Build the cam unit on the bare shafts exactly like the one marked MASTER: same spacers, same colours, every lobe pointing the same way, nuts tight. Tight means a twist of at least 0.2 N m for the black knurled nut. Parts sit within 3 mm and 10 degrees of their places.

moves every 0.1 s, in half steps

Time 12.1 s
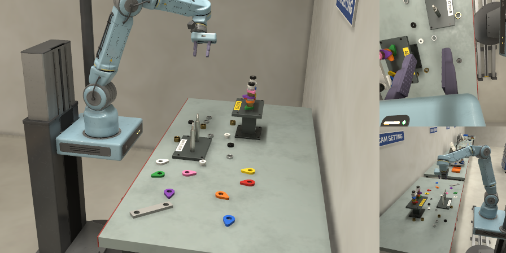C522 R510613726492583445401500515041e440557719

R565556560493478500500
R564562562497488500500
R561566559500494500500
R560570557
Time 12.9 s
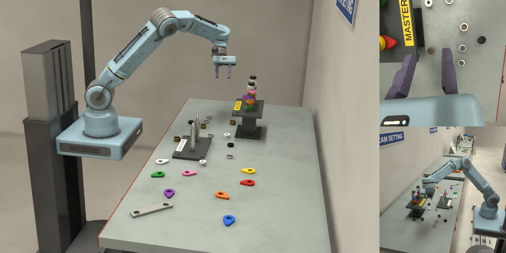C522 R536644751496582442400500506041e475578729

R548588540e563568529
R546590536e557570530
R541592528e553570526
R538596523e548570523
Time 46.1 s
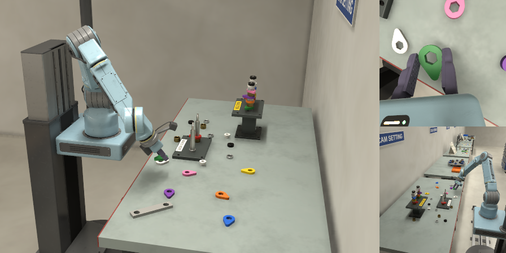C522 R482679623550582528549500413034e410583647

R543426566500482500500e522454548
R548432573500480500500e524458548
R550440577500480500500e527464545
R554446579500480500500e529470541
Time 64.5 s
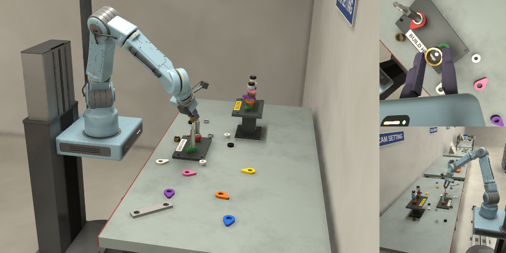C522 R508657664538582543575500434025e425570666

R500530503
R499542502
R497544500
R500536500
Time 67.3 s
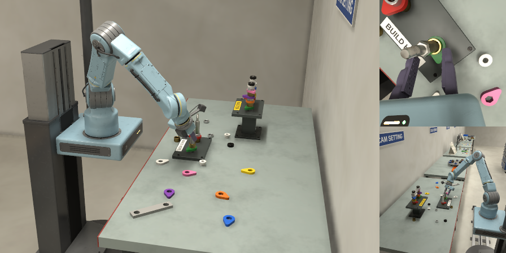C522 R506677660538582543575500434036e429580654

R480450450500508500500
R500460446500516500514
R536474444500524500500
R567486443500532500500e534514495
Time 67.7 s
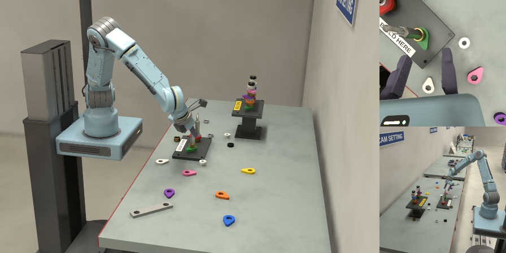C522 R509670648544582537565500424050e427577656

R585496446500536500500e548520493
R588502448500540500500e558522498
R589508454500540500500e565524503
R589512456500540500500e567526507
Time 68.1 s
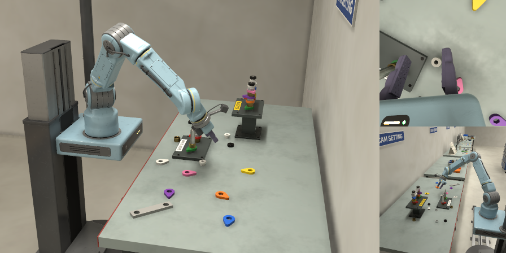C522 R528670637552582524540501409050e439582656

R591516458498540499500e572528511
R590520462498540499500e577530514
R590528462500540500500e580536516
R585534466500538500500e580544519
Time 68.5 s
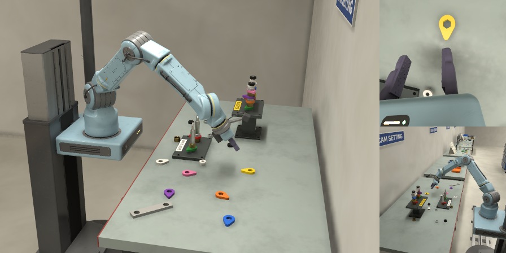C522 R547675628556582508512501401050e455589658

R576540471498534499500e573546519
R560542479498528499500
R535538486498518499500
R518532493500512500500
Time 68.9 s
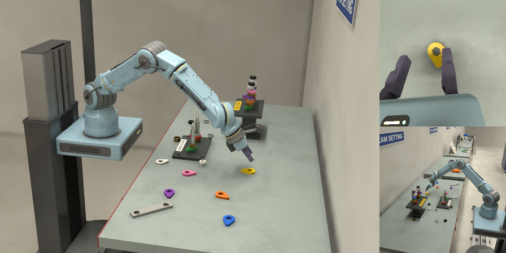C522 R558684624557582497494500400050e468598662

R505520496
hold
hold
hold
R499518502498500499500
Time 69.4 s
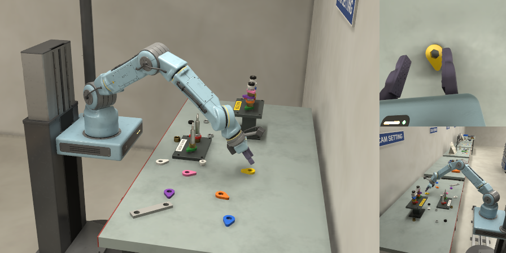C522 R559685624557582496493500400050e469599662

R499536502
R500544500499502502500
R502538501
R500528503500500500500
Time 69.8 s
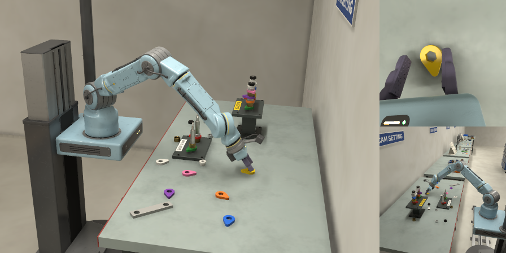C522 R559693625557582495492499400050e471604660

R499520502
R499512502
R501506506500500500477
hold
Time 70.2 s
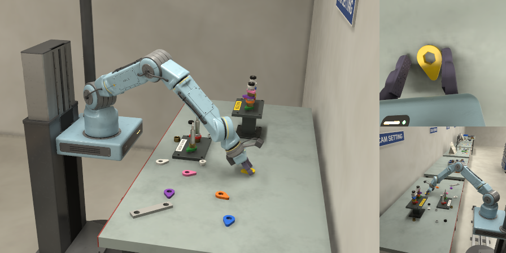C522 R558696625557582495492499400048e471605659

R500500503
hold
hold
R500472500500498500500
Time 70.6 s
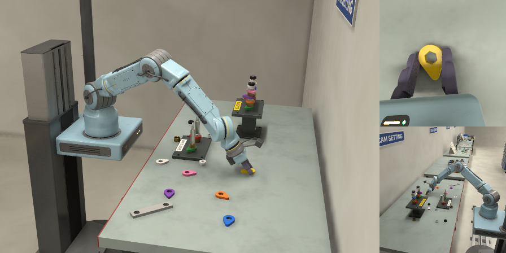C522 R558696625557582495492499400034e471605659

R499444504500494500500
R487424521500476500490
R475426541500456500500
R463430557500442500500e441462479
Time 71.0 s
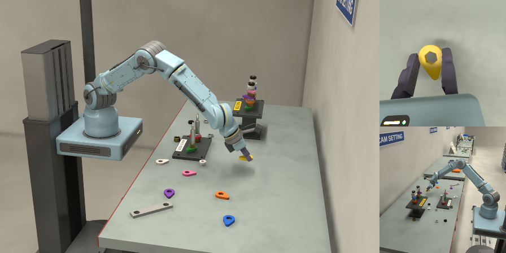C522 R556682630557582505510499401034e465596660

R456438570500434500500
R453446574502432501500
R452452579502432501500
R451456580502430501500
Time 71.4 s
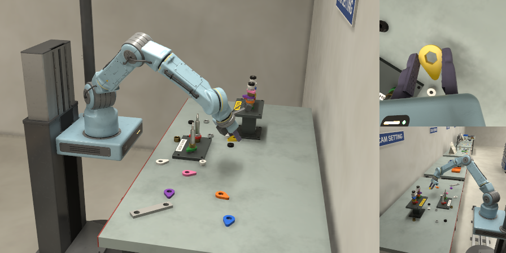C522 R546670646548582531556499417034e455590658

R448460581500430500500
R448464581500430500500
R446466584502430501500e486486505
R444468583502432501500e490486507
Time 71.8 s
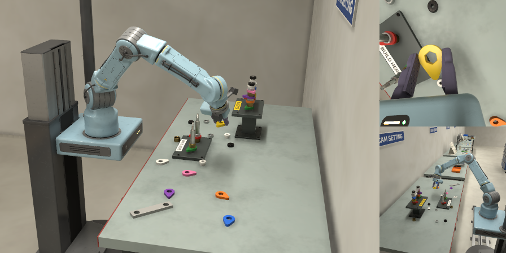C522 R535661663526582551590499456034e450585659

R442472586502432501500e492484514
R437476593499430502500e496480519
R437482593499432502500
R441496583502440501500
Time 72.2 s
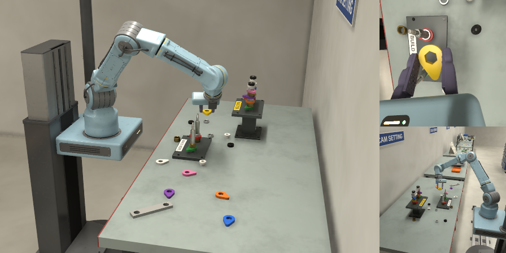C522 R522656682498582557600499505034e448581663

R451510570502450501500
R467518545500466500500
R483520523500480500500
hold
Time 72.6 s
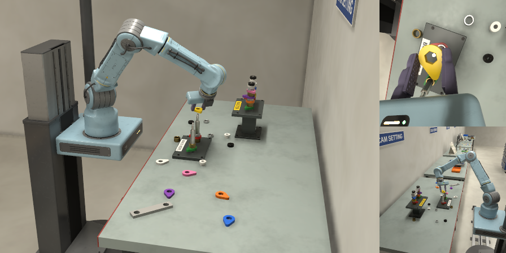C522 R514659693483582554595499531034e450580665

R500504500
hold
hold
R500516500
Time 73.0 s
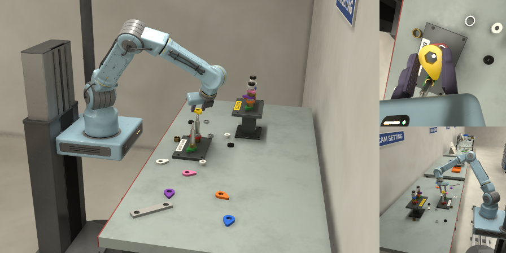C522 R514659693482582554595499532034e450581665

R500532500
R500540500
R500540500499500502500
R500528500
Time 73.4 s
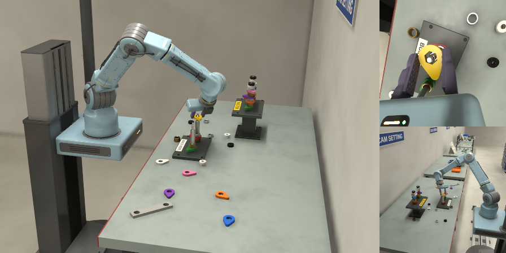C522 R514667693482582554595500532034e453584663

R500514500
R498508499
R500510500e500510490
R500510500e503510490
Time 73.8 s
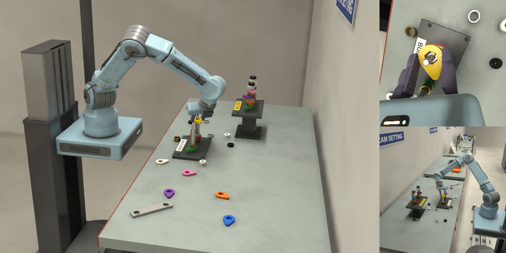C522 R514670693482582554595500532034e454585662

R500508500
R500508500
R500510500
R500514500
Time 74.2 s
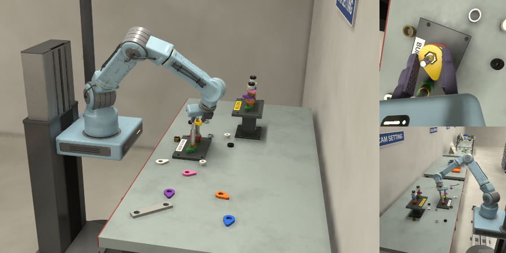C522 R514672693482582554595500532034e454586661

R500518500
R500526500
R500532500
R500534500
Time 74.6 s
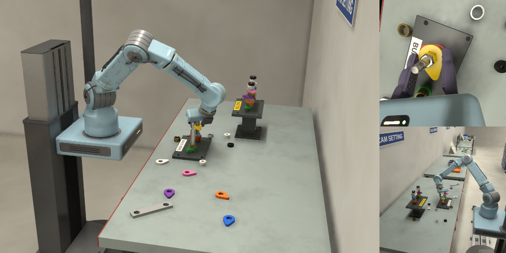C522 R514678693481582554595500532034e456589659

R500532500
R500524500
R500514500
hold
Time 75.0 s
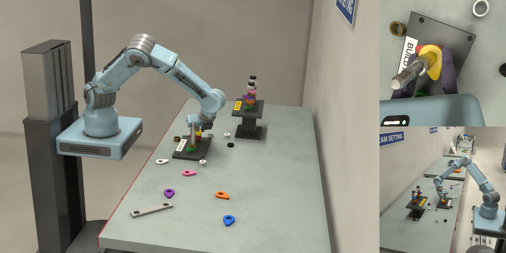C522 R514683693482582554595500532034e458592658

R500504500
hold
hold
R500502500500500500511
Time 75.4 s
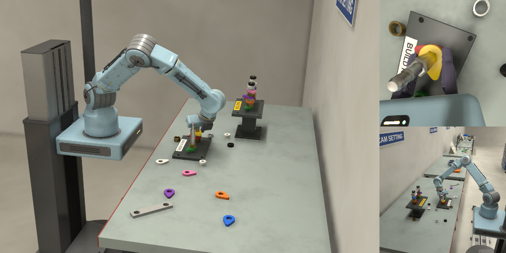C522 R514683693481582554595500532034e458592658

hold
hold
hold
R500496500
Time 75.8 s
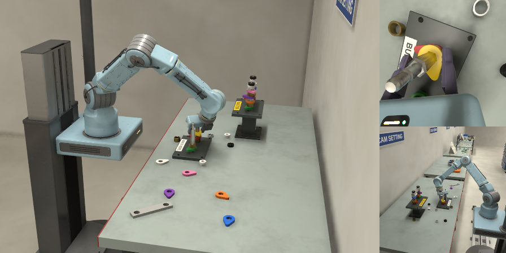C522 R514683693482582554595500532045e459592658

R502480501
R504458501
R504428501e477468515
R503408500
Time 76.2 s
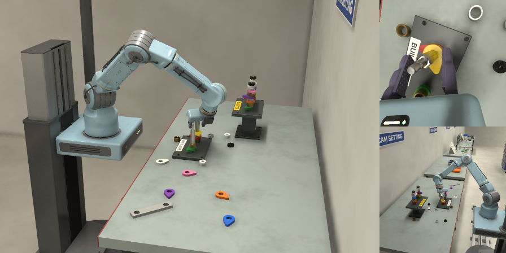C522 R515674693482582554595500532045e456588660

R501406496500504500500
R505416484500514500505
R508444449500530500500
R512472412501546498500e461494482
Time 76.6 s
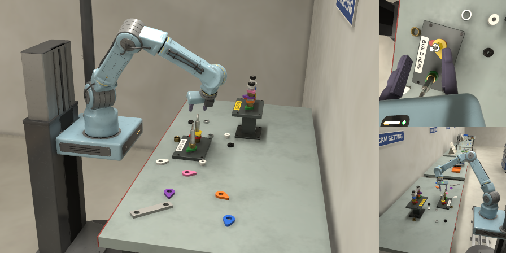C522 R516657688488582555598500521050e448579665

R515492392503558500500e463504470
R516502387502562501500e467508471
R516508387500566500500e472508474
R515514389498566499500e474506478
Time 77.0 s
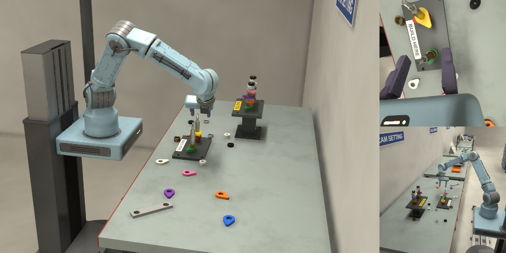C522 R519657664514582556597501475050e441581659

R512516392498566499500
R512518392500566500500
R510518396500566500500
R510520398498566499500
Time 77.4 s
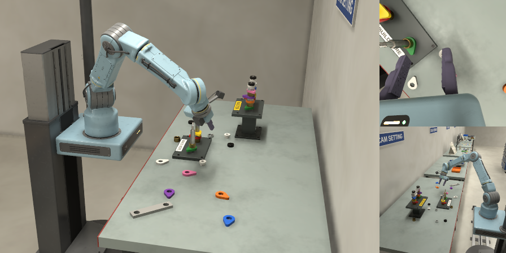C522 R522660640539582542573501431050e438582655

R509522400498566499500
R508524402500566500500e500510490
R508526402500566500500e507512490
R508528402498566499500e516514495
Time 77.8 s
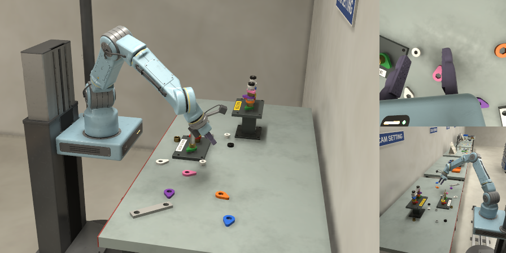C522 R523666618554582518531501405050e438584653

R508532402498568499500e527516497
R507534403497566500500e536520499
R508538404497564500500
R509544407500562500500
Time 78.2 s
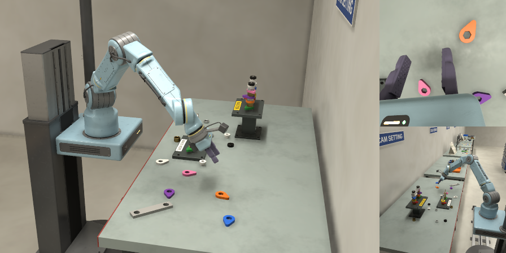C522 R524673596556582489481500402050e446589652

R508546419500556500500
R507546433497546500500
R505542456497534500500
R503534480500522500500
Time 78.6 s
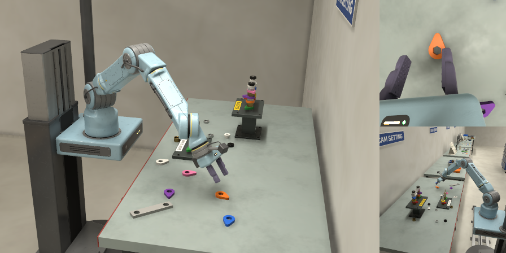C522 R525683582548582470448500415050e457598652

R502518494500510500500
hold
hold
hold
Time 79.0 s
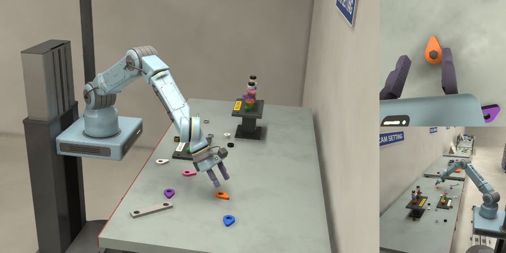C522 R526685581547582468444500417050e459599652

hold
hold
R500520503500502500500
R499538504
R502546504
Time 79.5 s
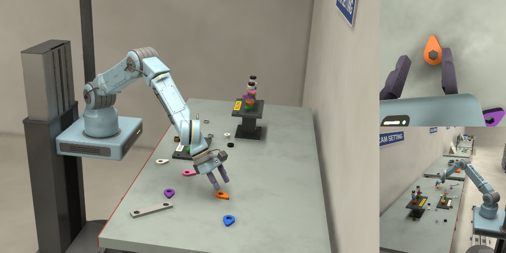C522 R526689581547582468443500417050e460601652

R500538500
R502528501
R500520503
R500510503
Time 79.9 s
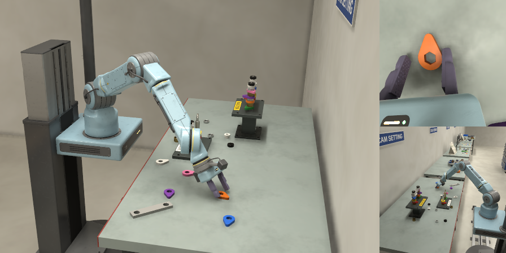C522 R526696582547582468444500417050e460605649

R500506503500500500477
hold
R502502501
hold
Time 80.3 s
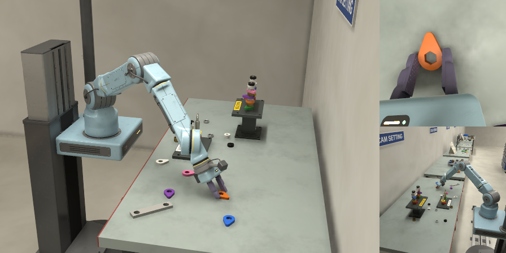C522 R526696582547582468444500417035e460605649

hold
R500500500
hold
R500500500500500500490
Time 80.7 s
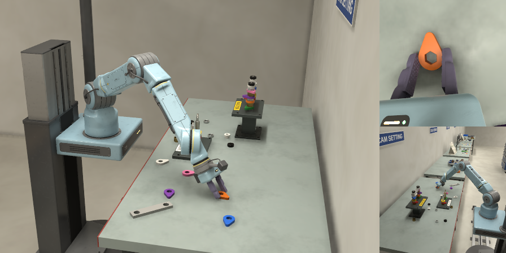C522 R526696582547582468443500417034e460605649

hold
hold
R500474500
R500446503498496499500
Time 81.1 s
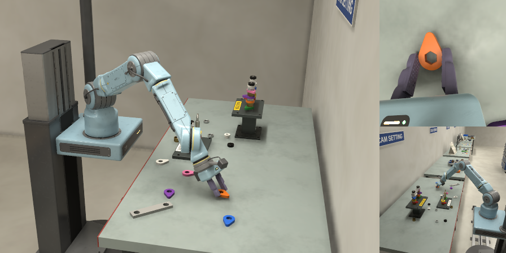C522 R526693582547582468444500417034e460604650

R499432519498474499500
R494434538500452500500
R489440552502442501500
R490448564502438501500e435472484
